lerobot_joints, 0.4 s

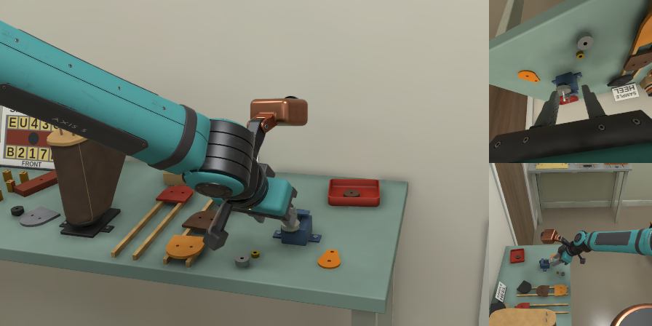R joints 65 -1 126 55 30 -80, 407 -538 69, 60 -33 -73, 48 88 0, 41. Camera -441 -499 534, 92 0 -40, -3 -100 -7
{"j1.pos": 65.4, "j2.pos": -1.0, "j3.pos": 126.1, "j4.pos": 55.1, "j5.pos": 29.7, "j6.pos": -79.7, "grip.pos": 37}

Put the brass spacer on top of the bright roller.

{"j1.pos": 62.5, "j2.pos": -3.2, "j3.pos": 131.2, "j4.pos": 57.8, "j5.pos": 23.4, "j6.pos": -77.9, "grip.pos": 37}
